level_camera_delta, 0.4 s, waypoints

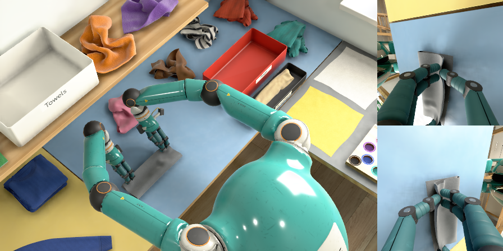R -163 1581 1004, 40 85 -35, 64 -53 -55, 0, tips 0 -8 145, 12 8 146, -12 8 146. L -285 1581 867, 40 85 -34, -64 52 56, 0, tips 0 8 144, 12 -8 146, -12 -8 146. Base. Camera 1614, -3 82 57, 100 4 0

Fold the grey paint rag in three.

R499499502501500500515t500490501i500507500m500509500 L499500501501500502516t500509501i500492501m500492501 B500500500
